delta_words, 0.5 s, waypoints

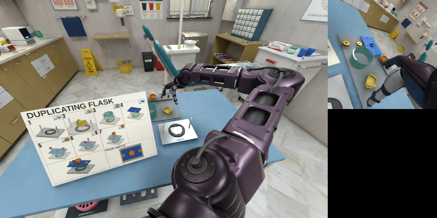R 31 377 515, 0 100 0, -64 0 77, 81, tips 13 -11 103, 20 89 104, 5 90 105, -8 33 58, -18 32 53. Base. Head -57 41. Camera 530, 0 66 75, 100 0 0

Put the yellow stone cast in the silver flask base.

R left 6 down 58 away 32 ccw 34t500500500i500500500m500500500r500501497l501501497 B500500500
